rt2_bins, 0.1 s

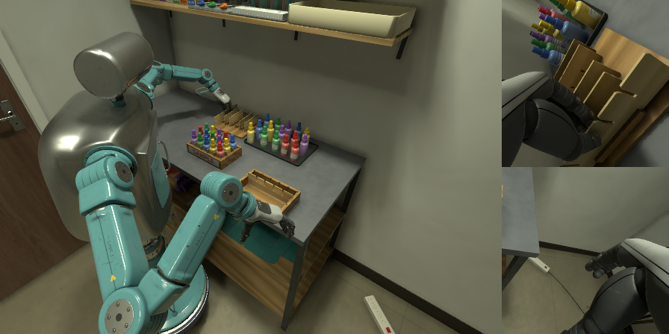R 439 -348 187, 0 0 -100, 100 0 0, 96, tips 15 -12 123, 21 106 124, 4 106 125. L 440 627 62, 21 21 -95, -72 70 0, 0, tips 15 -39 124, 23 -53 125, 6 -52 125. Base. Camera 319 -758 752, 15 77 -62, 98 -18 1

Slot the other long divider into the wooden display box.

0 128 128 128 128 128 128 0 128 128 128 128 128 128 128 128 128 128 128 139 128 128 128 255 128 128 128 128 128 128 128 128 128 128 128 128
